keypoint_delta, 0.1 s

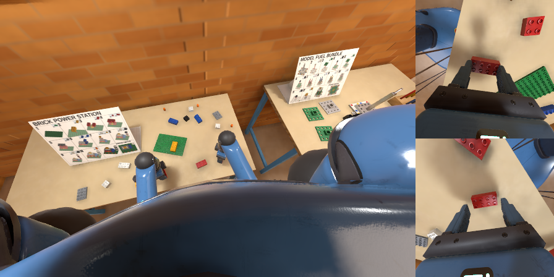R 84 775 265, 0 100 0, -38 0 -93, 71. L -255 772 164, 0 100 0, -47 0 88, 57. Base. Camera 1571, 0 90 44, 100 0 0

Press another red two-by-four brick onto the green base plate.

R500500500 L502486540513501495486501504 B500500500
